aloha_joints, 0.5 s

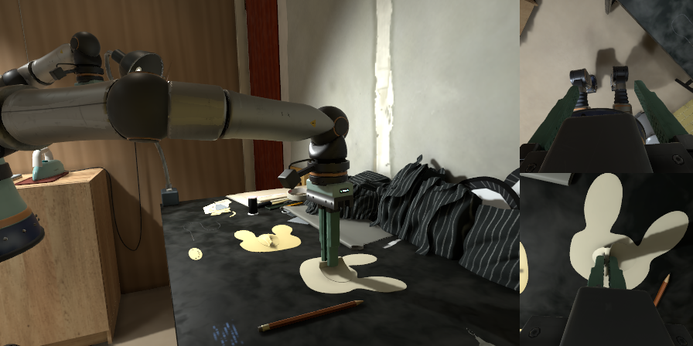R joints 20 91 -31 57 97 -82 5, 290 -702 26, 0 0 -100, -63 -77 0, 6. L joints 114 0 -78 83 -67 103 -91, 342 -65 255, 0 0 -100, 0 -100 0, 80. Torso joints 212. Camera -241 -841 266, 88 45 -16, 44 -89 -5
[1.982, -0.007, -1.365, 1.455, -1.175, 1.802, -1.587, 1.00, 0.351, 1.594, -0.535, 0.991, 1.693, -1.431, 0.088, 0.08, 0.212]

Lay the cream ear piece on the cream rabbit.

[1.982, -0.008, -1.364, 1.455, -1.175, 1.802, -1.587, 1.00, 0.343, 1.587, -0.545, 0.988, 1.697, -1.412, 0.087, 0.09, 0.212]
